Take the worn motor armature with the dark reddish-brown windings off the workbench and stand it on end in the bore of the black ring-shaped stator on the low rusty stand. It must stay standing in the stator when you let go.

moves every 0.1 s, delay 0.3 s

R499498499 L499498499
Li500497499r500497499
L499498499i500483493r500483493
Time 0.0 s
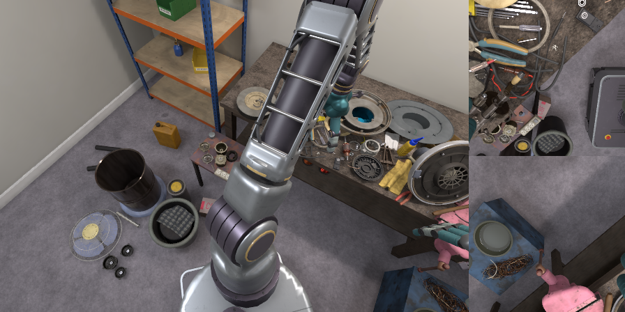C560 R681721275500600500478500597202t500381732i537616735m500616735r463616735e618564214 L597719419500600500522500403202t500620732i537383734m500383734r463383734e545551359

R499499498 Li500472487r500472487
Li500463478r500463478
hold
Li500480485r500480485
hold
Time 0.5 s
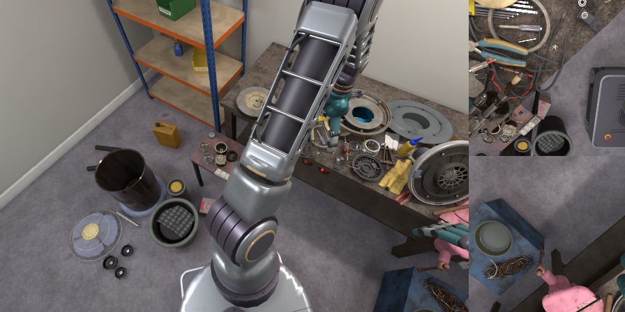C560 R681721275500600500478500597202t500381732i537616735m500616735r463616735e618564214 L597719419500600500522500403202t500620732i537361725m500383734r463361725e545551359

hold
L500498498t500499500m500501500
L502499498501498499500t500494500m500506500
L505500498502495499500t500489500m500512500
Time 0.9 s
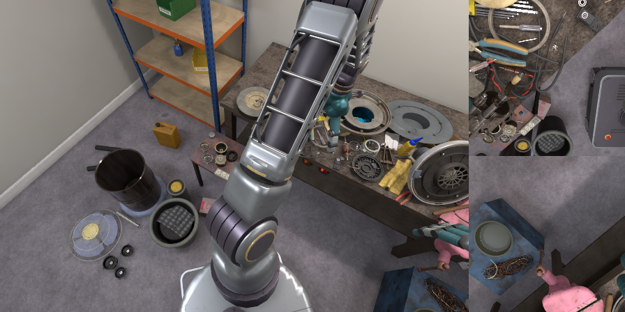C560 R681721275500600500478500597202t500381732i537616735m500616735r463616735e618564214 L597719419500600500522500403202t500620732i537336707m500383734r463336707e545551359

L510502497503491499500t500489500m500512500
L515504496504488498500t500490500m500511500
L519506495505486497500t500493500m500511500
L521506495505484496500t500494500m500511500
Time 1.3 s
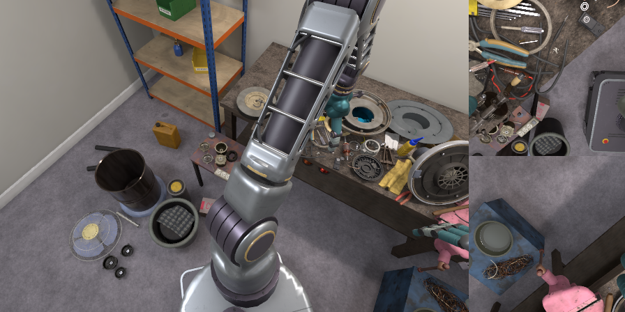C560 R681721275500600500478500597202t500381732i537616735m500616735r463616735e618564214 L598720419501600501528501404190t500611732i537337708m500393735r463337708e546551359

L522507495506483496500t500494500m500511500
L522507495506483497500t500493499m500511500
L523507494506484497500t500492499m500511500
L523508495506484497500t500492499m500511500
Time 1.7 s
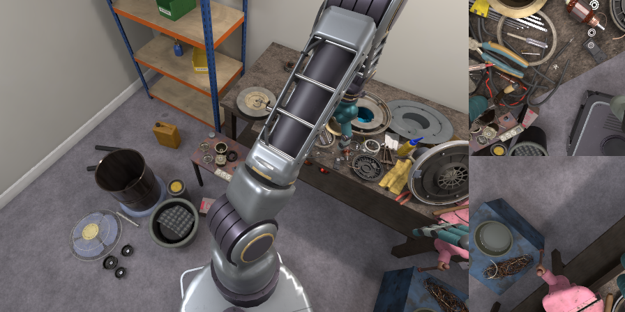C560 R681721275500600500478500597202t500381732i537616735m500616735r463616735e618564214 L607723418504600508549505413167t500602733i537337708m500407735r463337708e553552355

L523510495507483497500t500491500m500511500
R499498499 L524511495507483496500t500491500m500512500
L526512495507484496500t500491500m500512500
L526513495507484497500t500490500m500512500
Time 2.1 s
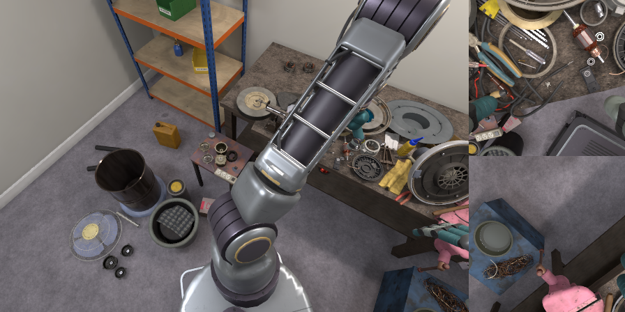C560 R681721275500600500478500597202t500381732i537616735m500616735r463616735e617564214 L617727417505599516570508429145t500593732i537337708m500420735r463337708e564554349

L527516494507483497500t500490500m500512500
L528518494507483497500t500490500m500512500
L529521495507484497500t500490500m500511500
L529522495507484497500t500490500m500505500
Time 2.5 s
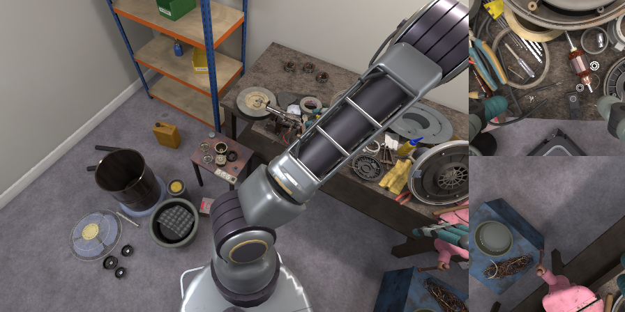C560 R681721275500600500478500597202t500381732i537616735m500616735r463616735e617564214 L628734415504597525586509450120t500583732i537337708m500435735r463337708e580561338

L527521495507486497500t500490500m500504500
L524519495506488497500t500489500
L518514496505491498500t500488500
L511510496503495498500t500488500
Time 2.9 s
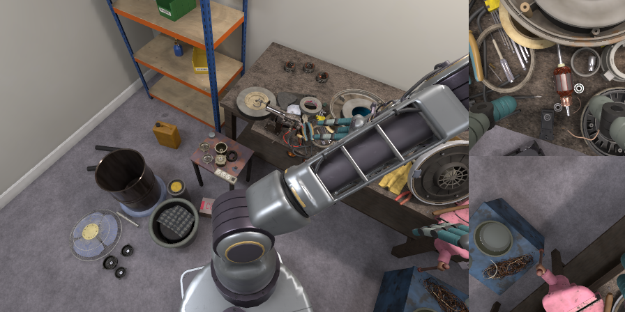C560 R680721276500600500478500597202t500381732i537616735m500616735r463616735e617563215 L640743414500594533596509475098t500571732i537337708m500445735r463337708e597574325

L505504497502498499500t500498500i500500499m500506499r500500499
Lt500491498i500503503m500519496r500503503
Lt500497500i500498498m500499500r500498498
Lt500497500i500494494m500494501r500494494
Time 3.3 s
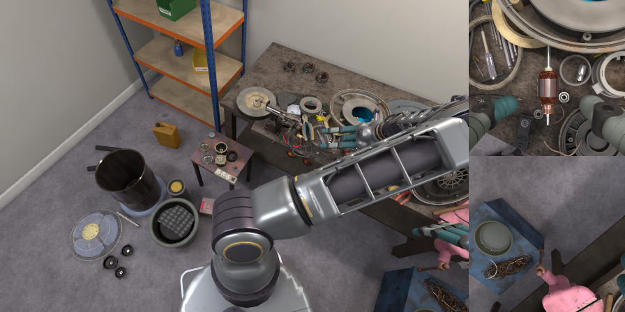C560 R680721276500600500478500597202t500381732i537616735m500616735r463616735e617563215 L646749414498593537599507488083t500559732i537337708m500447735r463337708e607586316

Li500496496r500496496
hold
L499496499
L498495499
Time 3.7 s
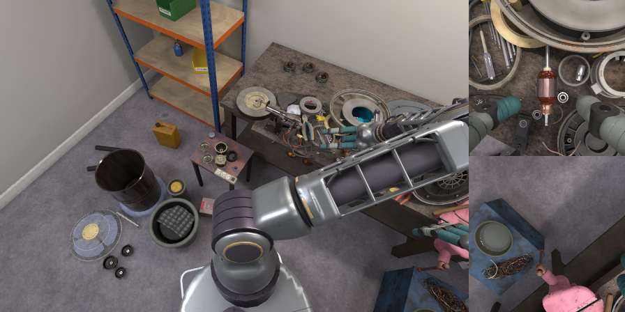C560 R680721276500600500478500597202t500381732i537616735m500616735r463616735e617563215 L647750413498592538599507488077t500555732i537336707m500450734r463336707e608587315

hold
hold
L499498499
hold
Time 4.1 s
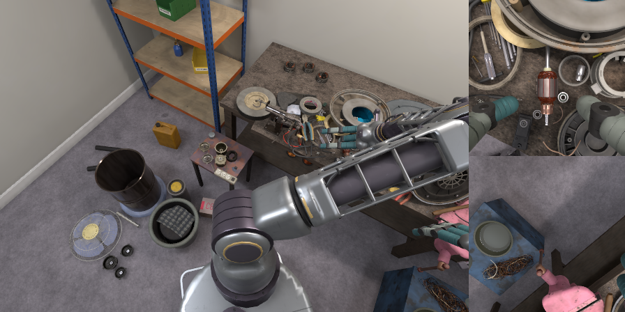C560 R680721276500600500478500597202t500381732i537616735m500616735r463616735e617564215 L647749413498592538599507488079t500555732i537336706m500448734r463336706e608586315

L499499499t500496500m500504500
L499503501t500491500m500509500
L499508503t500488500m500511500e503512508
L499516506t500495500i500502502m500507499r500502502e504517512
L498522508500501499500t500499500i500500501m500501500r500500501
L498526509t500497500m500502500
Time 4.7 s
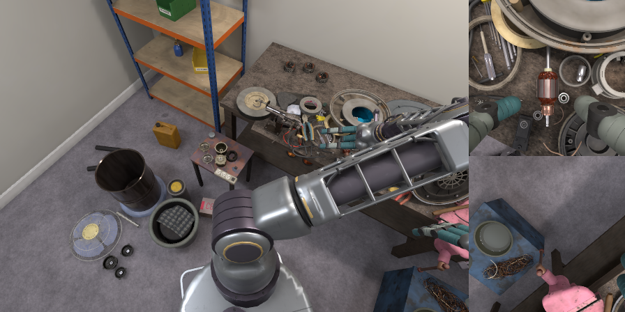C560 R680721276500600500478500597202t500381732i537616735m500616735r463616735e617564215 L647750414498593538599507488068t500550732i537336706m500454734r463336706e608587315

L499524509501501499500t500490498i500504503m500514497r500504503
L499519506t500499500i500502501m500500501r500502501
L498513505t500499500i500497497m500498501r500497497
L498509503t500502501i500496497r500496497
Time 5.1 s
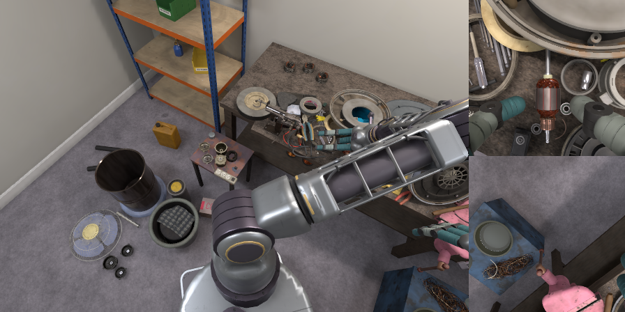C560 R680721276500600500478500597202t500381732i537616735m500616735r463616735e617564215 L647761418498593538599507487058t500545732i537336707m500459734r463336707e610594320

L498507502
Li500494495r500494495
L497506502t500503502i500496496r500496496
R500499500 Lt500504502
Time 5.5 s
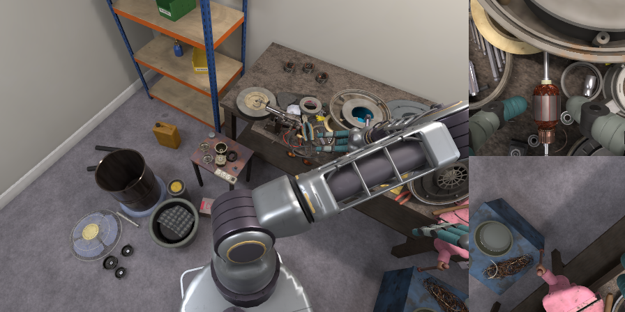C559 R680721276500600500478500597202t500381732i537616735m500616735r463616735e617564215 L647766420500592539599506486052t500541731i537340711m500460735r463340711e611600324

Lt500505502i500498498r500498498
L496506502t500500502i500497497m500504500r500497497
L495508503t500494502m500510500
L495509504t500491501m500512500
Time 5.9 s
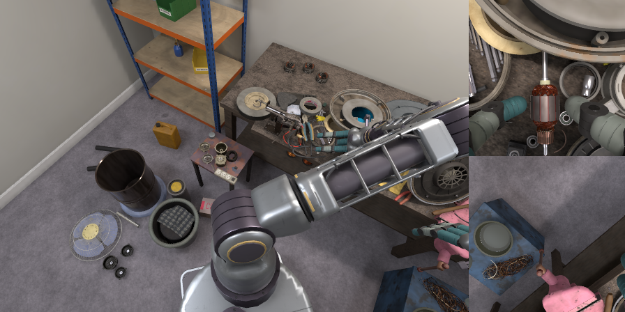C559 R681721276500600500478500597202t500381732i537616735m500616735r463616735e618564216 L647766420501592538599505485051t500539730i537339710m500460735r463339710e610599325

Lt500501501m500502499
L492509503t500495499i500499499m500510496r500499499
L491507499498498504500t500487496i500503502m500522491r500503502
L491503494495499505500t500473491i500507506m500538484r500507506
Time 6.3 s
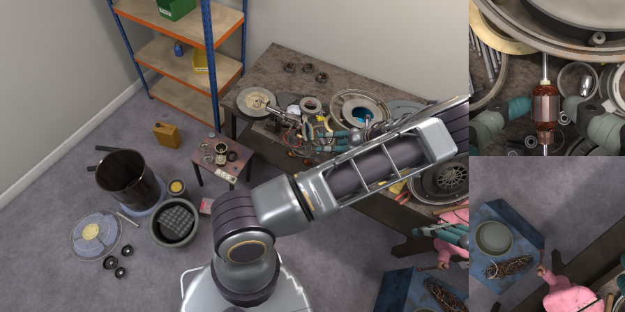C559 R681721276500600500478500597202t500381732i537616735m500616735r463616735e618564216 L648766421503592538599504485039t500535731i537340711m500468735r463340711e610599326

L491497486492499505500i500509507r500509507
R499498499 L492488478492499504500i500507505r500507505
L494474470494500503500i500506504r500506504
L495464463i500503502r500503502
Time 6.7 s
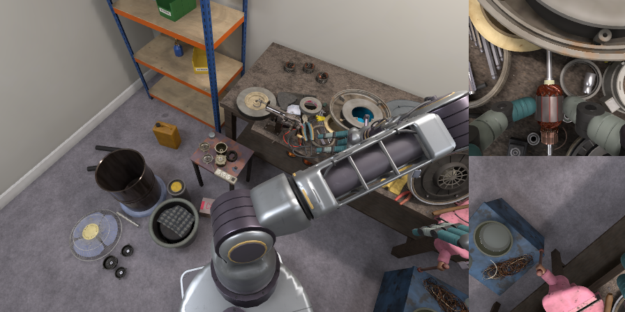C560 R680721276500600500478500597202t500381732i537616735m500616735r463616735e617564215 L646766418501594534599505485032t500535731i537348717m500474732r463348717e608598327

L494466454
L492478448499499501500
L492491446i500498498r500498498e504488466
L492501446e507496465
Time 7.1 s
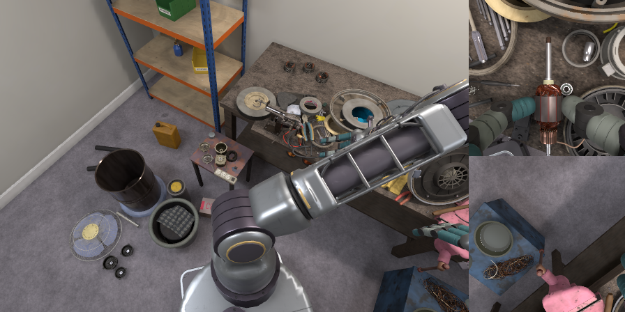C560 R680721275499600500478500597202t500381732i537616735m500616735r463616735e617564214 L644757405499596528599506485032t500534731i537360726m500473732r463360726e605587324

L492506445e509501463
R499498498 L492508446e509503464
L493511453e509508470
L493513463e509512477
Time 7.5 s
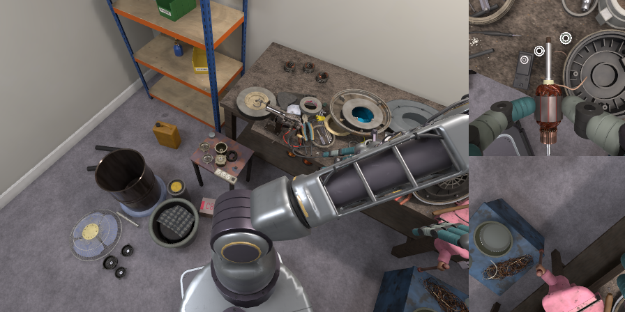C560 R680721276499600500478500597202t500381732i537616735m500616735r463616735e617564215 L641755383499596527599506485032t500534731i537365729m500473732r463365729e605578310

L495511475e508512486
L498507484e505508493
L499502492e503506500
Le502505502
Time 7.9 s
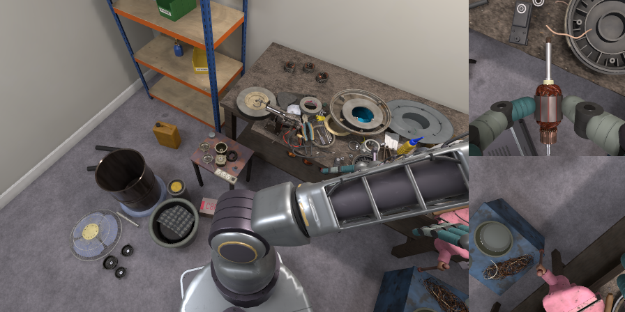C560 R680721276500600500478500597202t500381732i537616735m500616735r463616735e617564215 L638761366498596528599506485032t500534731i537366729m500473732r463366729e608579297

hold
hold
hold
Le503505495
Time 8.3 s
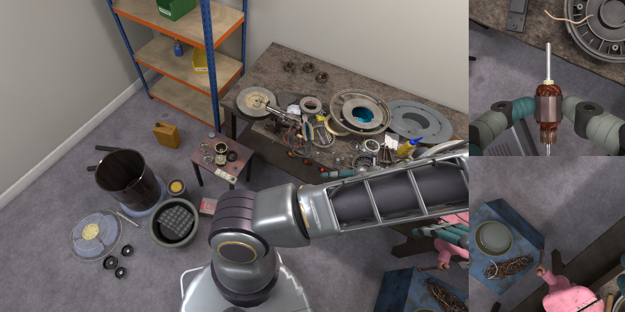C560 R680721276500600500478500597202t500381732i537616735m500616735r463616735e617564215 L638763363497596527599507485032t500534731i537366729m500473732r463366729e609581294

Le505508489
Le505509486
Le505510484
Le506511483
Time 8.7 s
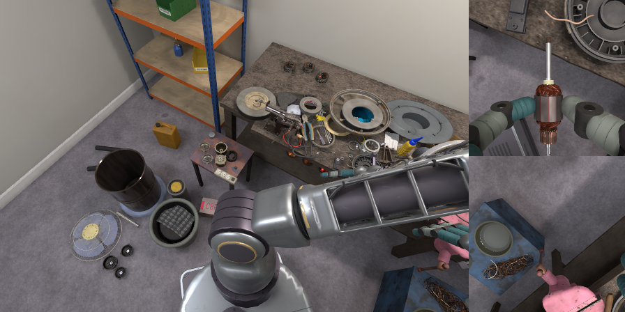C560 R680721276500600500478500597202t500381732i537616735m500616735r463616735e617564215 L638763363497596527599507485032t500534731i537366729m500473732r463366729e609581294

Le506512482
Le506513480
Le506515479
Le507516477
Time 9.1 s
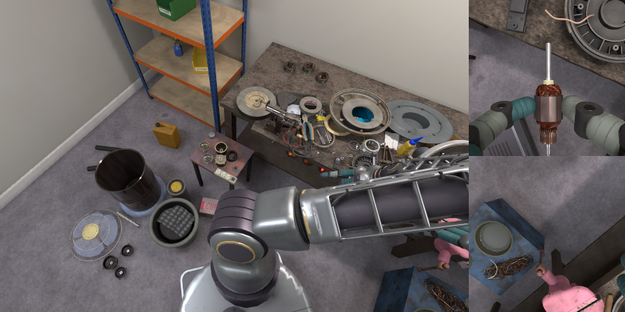C560 R680721276500600500478500597202t500381732i537616735m500616735r463616735e617564215 L638763363497596526599507485032t500534731i537366729m500473732r463366729e611583289

Le507518475
L499497499e506519474
L499500499e506522476
L499506499
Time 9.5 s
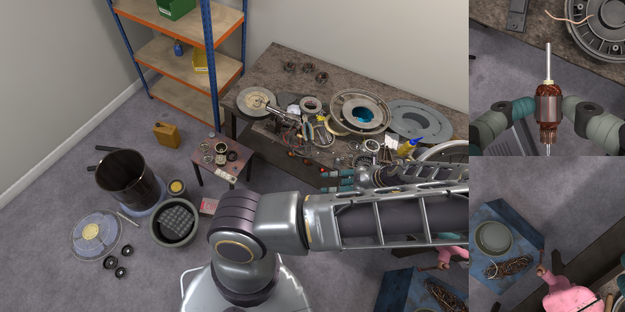C560 R680721276500600500478500597202t500381732i537616735m500616735r463616735e617564215 L638763363497596526599507485032t500534731i537366729m500473732r463366729e612587281

L499514499
L499523500
L499528500501500500500
L498530499
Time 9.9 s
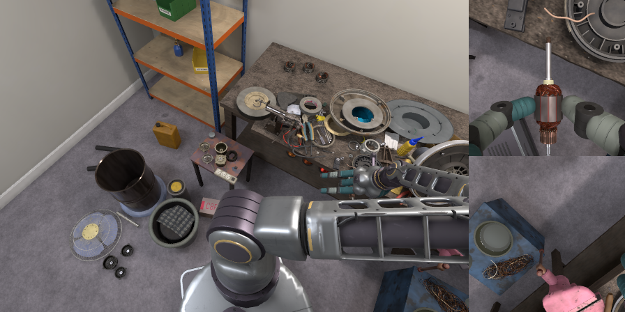C559 R680721276500600500478500597202t500381732i537616735m500616735r463616735e617563215 L638765363497596526599507485032t500534731i537366729m500473732r463366729e614593274

L499530498t500476491i500492495m500534485r500492495
L499532499t500511506i500485490m500478511r500485490
L499525499i500474481r500474481
L499510500
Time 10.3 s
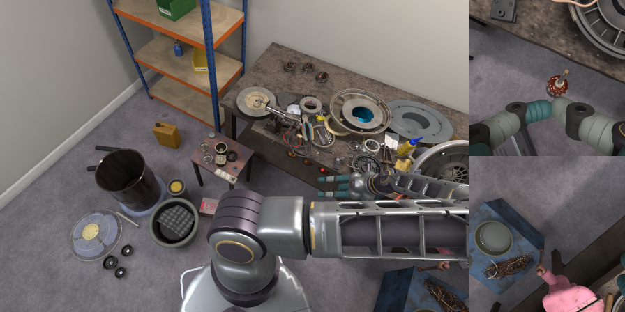C560 R680721276500600500478500597202t500381732i537616735m500616735r463616735e617563215 L638778363496596527599508486000t500518726i537366729m500495723r463366729e618603276

hold
hold
Li500494494r500494494
L499499500i500494494r500494494
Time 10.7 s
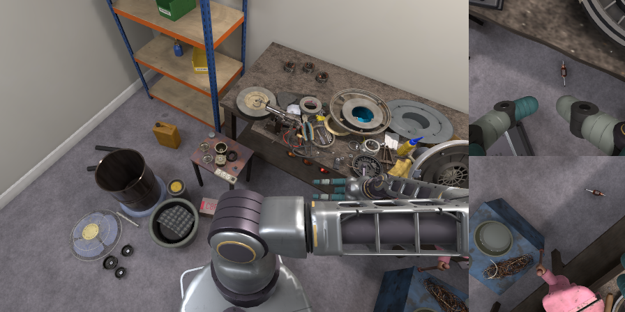C560 R680721276500600500478500597202t500381732i537616735m500616735r463616735e617563215 L638787363496596527599508486025t500528731i537346716m500475734r463346716e620610279

L499498499r500490491
L499498499i500491492r500491492
hold
Lr500494494
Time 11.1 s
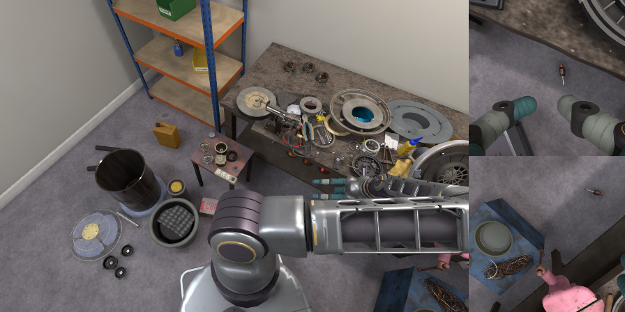C560 R680721276500600500478500597202t500381732i537616735m500616735r463616735e617564215 L638787363497596527599507486027t500529732i537345715m500474734r463345715e620609281

Lr500494494
Li500494494
R499497499e501507500 L499497500i500494494e500507494
Re500509499 Le499508493
Re499510499 Le499509493
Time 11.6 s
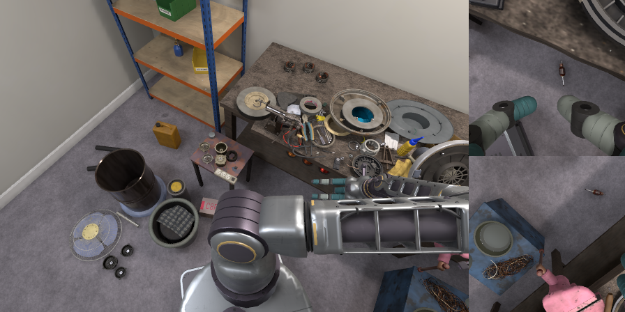C560 R680721276500600500478500597202t500381732i537616735m500616735r463616735e617564215 L638786363497596527599507486027t500529732i537340711m500474734r463340711e620609281

Re499510499 L500497499e499508493
Re499511498 Le499509492
Re499513498 Le498511491
Re498514498 Le498511491
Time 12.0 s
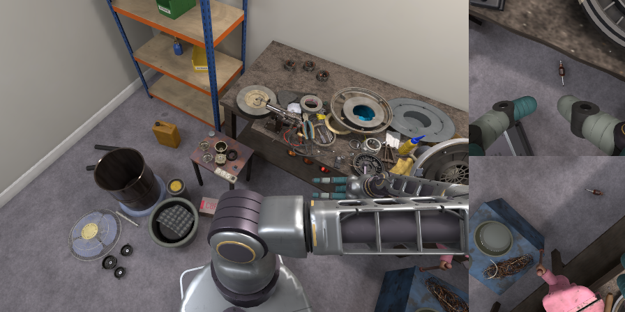C560 R680717276500600500478500597202t500381732i537616735m500616735r463616735e616561214 L638782363497596527599507485027t500529732i537341711m500474734r463340711e619606280

Re497515498 Le497512490
Re497515498 Le497512490
Re497516497 Le497513490
Re497517497 Le497513489
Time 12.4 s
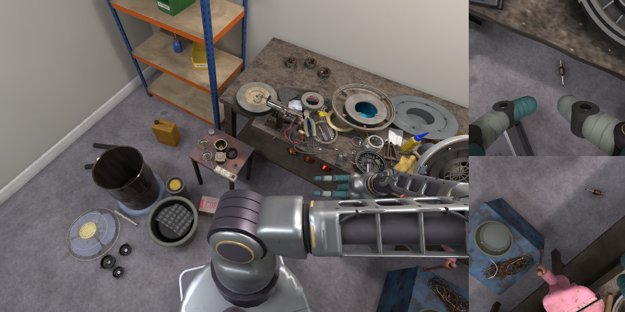C560 R680711276500600500478500597202t500381732i537616735m500616735r463616735e614558213 L638776363497596527599507485027t500529732i537341711m500474734r463340711e618601278

Re497518498 L499498500e496514489
Re497518498 Le496515489
R499498500e497518498 Le496515489
Re497518498 Le496515489
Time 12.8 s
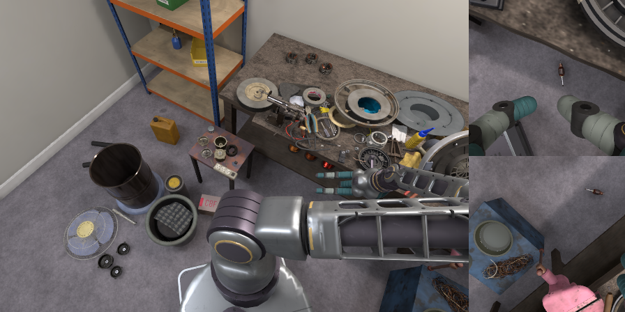C560 R680702276500600500478500597202t500381732i537616735m500616735r463616735e611554211 L638767363497596527599507485027t500529732i537341711m500474734r463340711e615595275

Re497518498 Le496515489
Re498519499 Le496515490
R499499499e498519499 Le496516490
Re498519499 Le496516490
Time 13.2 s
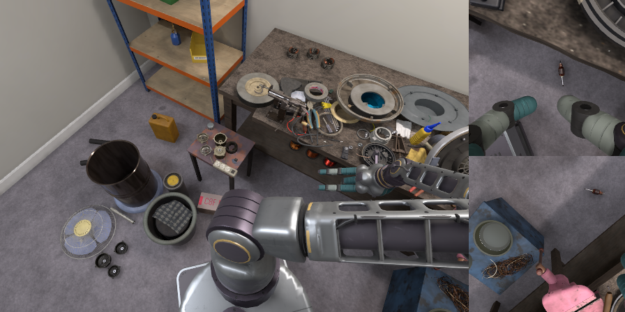C560 R681692276500600500478500597202t500381732i537616735m500616735r463616735e608550209 L638758363498596527599507485027t500529732i537341711m500474734r463340711e613589271

Re498519499 Le496516491
Re498519500 L499499500e496516492
R499499500e498519500 Le496516492
Re498519500 L499499500e496516492
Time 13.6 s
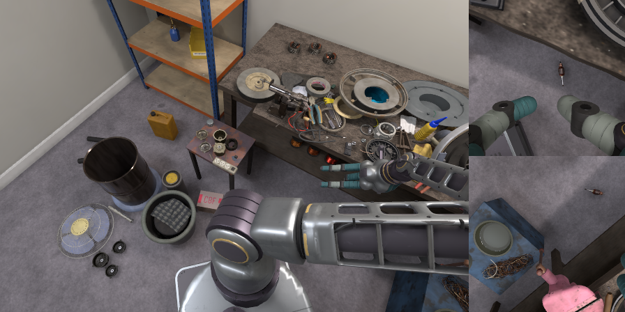C560 R681684276500600500478500597202t500381732i537616735m500616735r463616735e606548207 L638749363497596527599507485027t500529732i537341711m500474734r463340711e610584268

Re499518500 Le496515492
Re500516501 Le498514493
Re501513501 Le499512496
R499500499e501511502 Le500511497
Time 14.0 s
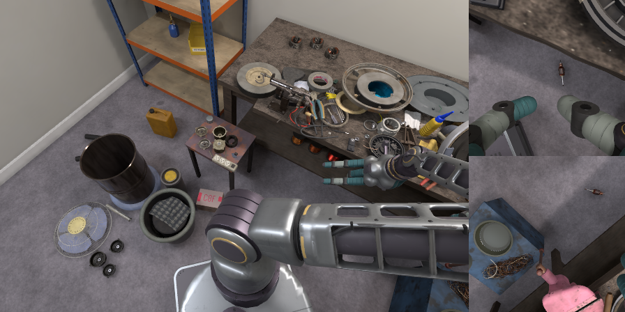C560 R681675276500600500478500597202t500381732i537616735m500616735r463616735e603545206 L638740363497596527599507485027t500529732i537341711m500474734r463340711e607579265

R499500499e502510502 L499500500e500510497
Re502508502 Le501509498
hold
hold
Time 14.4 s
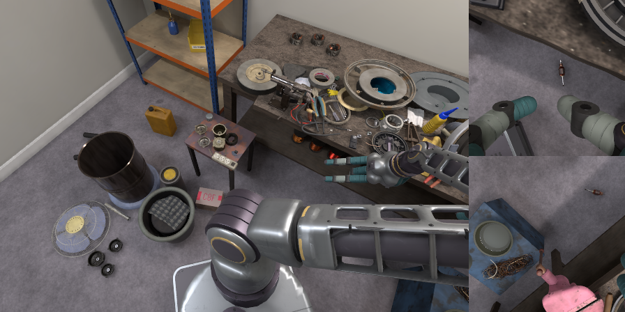C560 R681670276500600500478500597202t500381732i537616735m500616735r463616735e602544205 L638735363497596527599507485027t500529732i537341711m500474734r463340711e605577263

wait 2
L495500499500502500500t500504500m500496500
L490501499500504500500t500509500m500490500
L482502498500507500500t500514500m500485500
L475504498500510500500t500517500m500483500
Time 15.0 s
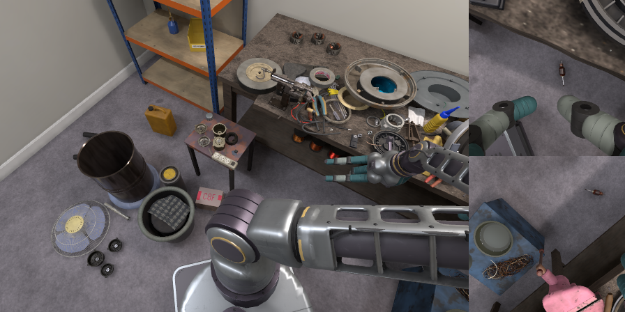C559 R681669276500600500478500597202t500381732i537616735m500616735r463616735e602545205 L638734363497596527599507486027t500529732i537341711m500474734r463340711e605577262

L468506497500513500500t500513500
L464507496500515500500m500493500
L463506496499515500500
L464506496499514500500
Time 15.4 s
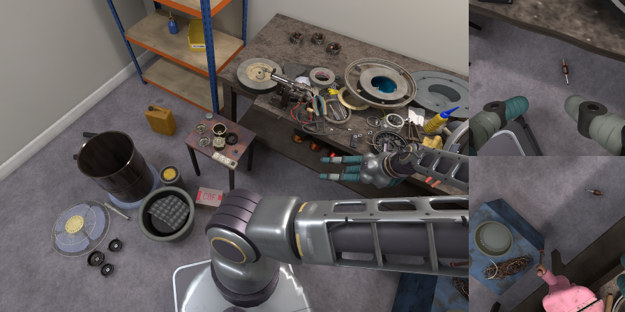C559 R681669276500600500478500597202t500381732i537616735m500616735r463616735e602545206 L632736362500596528597508475054t500542732i537341711m500460734r463340711e602570268

L465506497498513500500
L467506497498512501500
L469506497498512500500e473493562
L471506496498511500500e475498554
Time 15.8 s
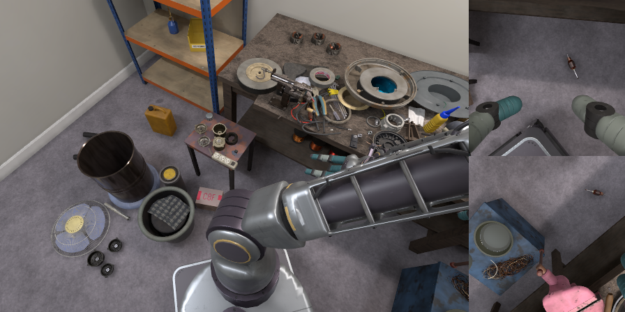C560 R681669276500600500478500597202t500381732i537616735m500616735r463616735e602545205 L617740361506596528588508454068t500549732i537341711m500453734r463340711e592555294

L474504497498510500500e477500547
L480502498498507500500
L486502498498504500500
hold
